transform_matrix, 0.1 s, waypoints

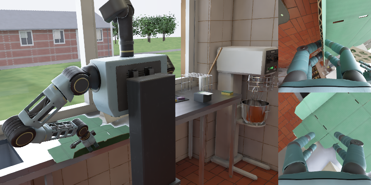R 493 -157 1082, -30 29 -91, 62 78 4, 47, tips 18 -31 131, 19 31 131, -19 31 131, -19 -31 131. L 315 67 964, 42 -51 -75, 87 -1 49, 0, tips 19 5 131, 19 -7 130, -19 -8 131, -19 4 130. Base. Camera -813 630 1553, 76 -61 -24, -63 -78 -4
right matrix: -0.722 0.622 -0.302 0.493 0.553 0.782 0.288 -0.157 0.415 0.041 -0.909 1.082; gripper: 0.047; thumb: 0.018 -0.031 0.131; index: 0.019 0.031 0.131; middle: -0.019 0.031 0.131; ring: -0.019 -0.031 0.131
left matrix: 0.255 0.871 0.419 0.315 0.862 -0.008 -0.507 0.067 -0.438 0.491 -0.753 0.964; gripper: 0.000; thumb: 0.019 0.005 0.131; index: 0.019 -0.007 0.130; middle: -0.019 -0.008 0.131; ring: -0.019 0.004 0.130
base: 0.000 0.000 0.000

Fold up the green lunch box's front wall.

right matrix: -0.450 0.814 -0.366 0.507 0.672 0.579 0.462 -0.197 0.588 -0.038 -0.808 1.124; ring: -0.019 -0.032 0.131
left matrix: 0.274 0.850 0.451 0.317 0.861 -0.007 -0.509 0.066 -0.429 0.527 -0.733 0.950; gripper: 0.001; thumb: 0.019 -0.020 0.115; index: 0.019 0.029 0.105; middle: -0.019 0.028 0.104; ring: -0.019 -0.026 0.106
